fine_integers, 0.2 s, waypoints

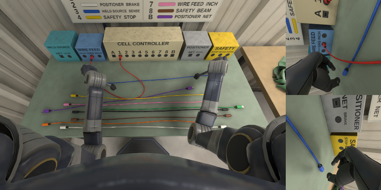R 546 -464 51, -1 -70 -71, 100 -1 -1, 12, tips 15 28 124, 15 66 125, 7 44 74, -10 40 66, -22 39 60. L 490 324 50, 3 71 -71, -100 4 0, 12, tips 16 -28 124, 15 -66 126, 6 -43 74, -10 -40 66, -21 -39 60. Base. Head 0 63. Camera 96 -1 621, 45 0 -89, 0 -100 0
54612,-46370,5143,17717,17585,-7370,1242,1478,2759,12434,1539,6639,12510,662,4362,7427,-960,4033,6575,-2150,3944,5967,49031,32356,5007,-17192,17946,7133,1159,1557,-2810,12403,1493,-6621,12562,641,-4318,7409,-977,-4037,6599,-2143,-3893,5972,0,0,0,-9,11010

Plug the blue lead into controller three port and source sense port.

54426,-46416,2773,17801,17415,-7457,1187,1555,2721,12434,1527,6611,12503,618,4327,7408,-961,4037,6544,-2137,3944,5971,49043,32416,2537,-17184,17945,7106,1172,1541,-2795,12404,1558,-6556,12557,633,-4370,7383,-980,-4069,6556,-2121,-3895,5977,21,-1,-5,-14,11006
